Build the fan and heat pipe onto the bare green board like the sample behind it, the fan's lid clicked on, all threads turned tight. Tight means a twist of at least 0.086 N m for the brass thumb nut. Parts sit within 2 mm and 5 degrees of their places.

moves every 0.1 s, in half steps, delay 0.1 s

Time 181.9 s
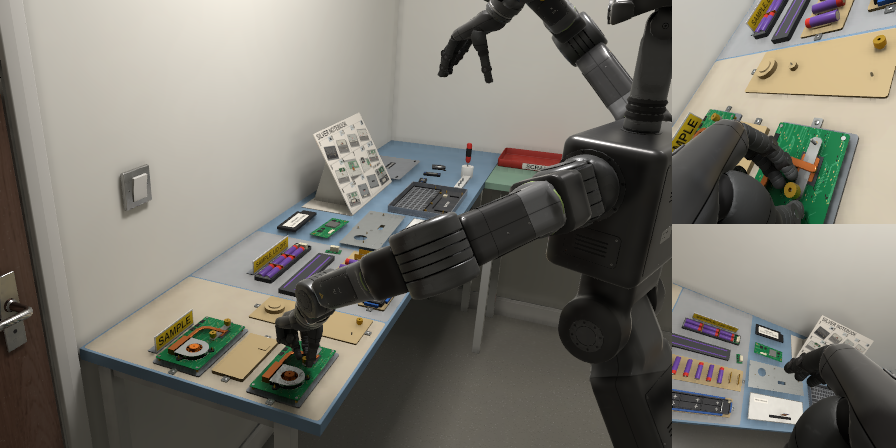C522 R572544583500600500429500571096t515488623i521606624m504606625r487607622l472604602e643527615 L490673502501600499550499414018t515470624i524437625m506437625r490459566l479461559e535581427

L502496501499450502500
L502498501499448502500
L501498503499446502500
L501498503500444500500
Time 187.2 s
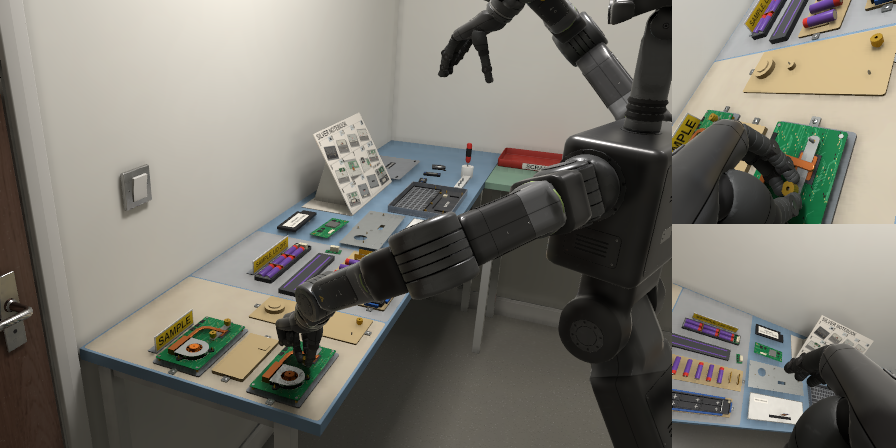C522 R572544583500600500429500571096t515488623i521606624m504606625r487607622l472604602e643526615 L490673502501600500534499406004t516462624i524441625m506444625r490457556l478458551e534581428

L501498503500556500500
L501496503500572500500
L501496503500588500500e464518549
L501496503501604498500t497484494i498509497m500505497
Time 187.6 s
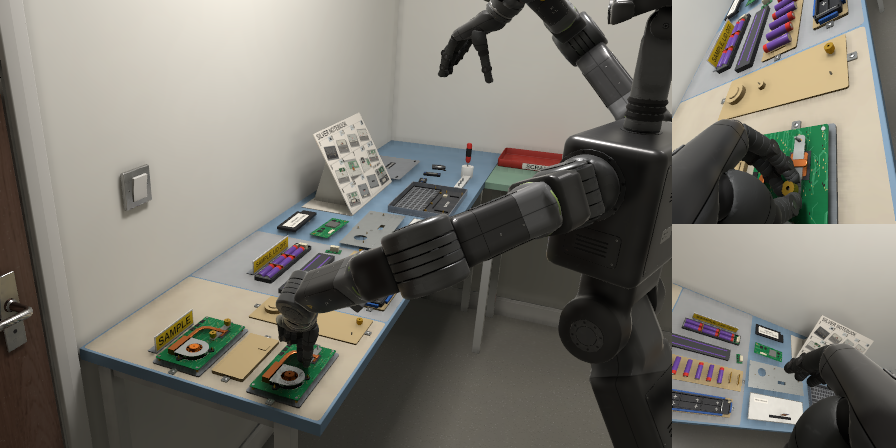C522 R572544583500600500429500571096t515488623i521606624m504606625r487607622l472604602e643526615 L490673502500600499499499400004t516462624i524441625m506444625r490457556l478458551e531584433

L500496504501620498500
L503498504501628498500
L503496504500630500500e455530607
L503496504500630500500
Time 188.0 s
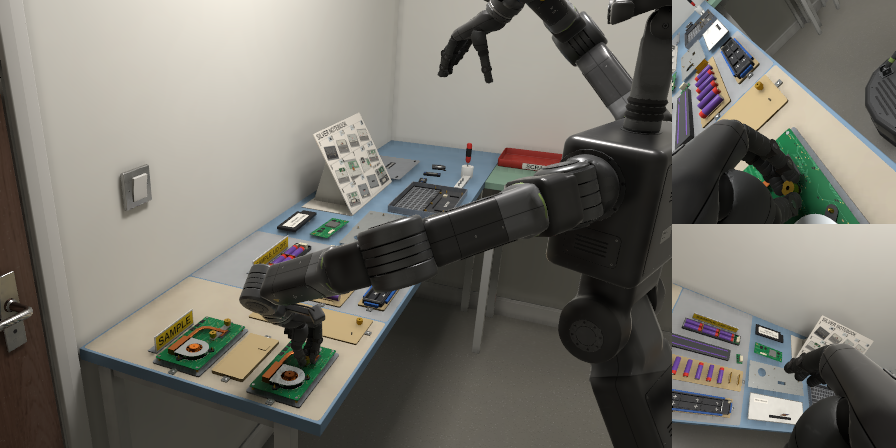C522 R572544583500600500429500571096t515488623i521606624m504606625r487607622l472604602e643526615 L489673502500600500431501428004t516462624i523441625m506444624r490457556l478458551e522590449

L504496505500630500500
L505496503498622499500t496485494i499510496e479510591
L505496503498608499500
L506496501497594501500
